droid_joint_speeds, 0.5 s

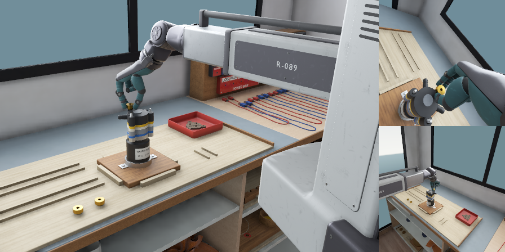R joints -24 89 119 17 -57 -29, 655 338 198, -1 -1 -100, 67 74 -2, 16, tips 14 32 121, 24 61 122, 6 64 123, -8 28 69, -16 31 59. Torso joints 710. Base. Camera -399 533 572, 87 -31 -38, -32 -95 3

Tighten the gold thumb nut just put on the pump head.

[-0.36, 0.01, 0.037, -1.53, -0.45, 2.82, 0.99, 0.000, -0.011, 0.005, 0.001, 0.006, 0.002, 0.001, 0.004, 0.003, 0.000, -0.001, -0.004, 0.000, 0.000, -0.003, 0.000, 0.000, 0.000, 0.000]
